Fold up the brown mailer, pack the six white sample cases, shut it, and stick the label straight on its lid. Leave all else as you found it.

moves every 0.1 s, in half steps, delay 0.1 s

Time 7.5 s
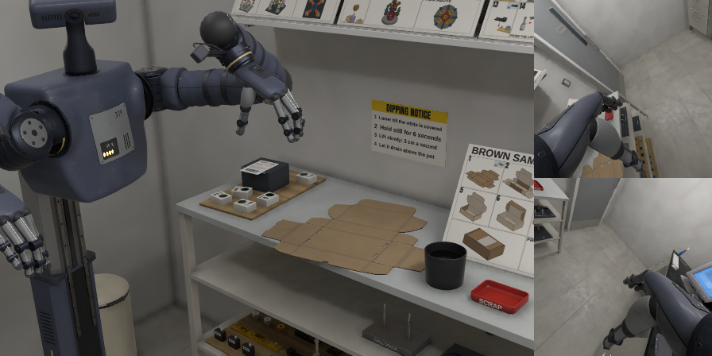C521 R392619499500600500587500451096t515488623i521606624m504606625r487607622l472604602e323538563 L493600583500600500413500549096t515512623i521394624m504394625r487393622l472396602e499594659

R502498500 B501500476
R504498501 L501500502 B501500482
R503500503 L501500504 B501500489
hold
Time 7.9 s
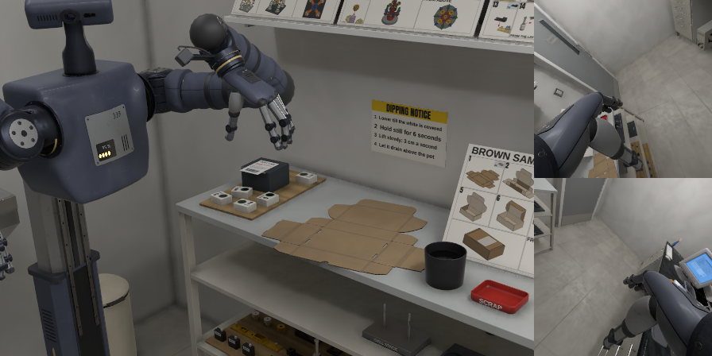C521 R382619498500600500583500444096t515488623i521606624m504606625r487607622l472604602e317538568 L489600575500600500417500556096t515512623i521394624m504394625r487393622l472396602e500593649

B505500500
B515500500
B526500500
B536500499
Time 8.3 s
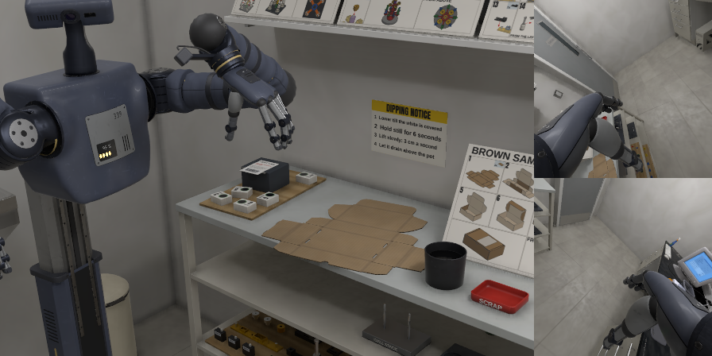C521 R382619497500600500582499443096t515488623i521606624m504606625r487607622l472604602e319538566 L489599573501600500418501557096t515512623i521394624m504394625r487393622l472396602e502594647

B545500498
B552500498
B558500499
B563500499
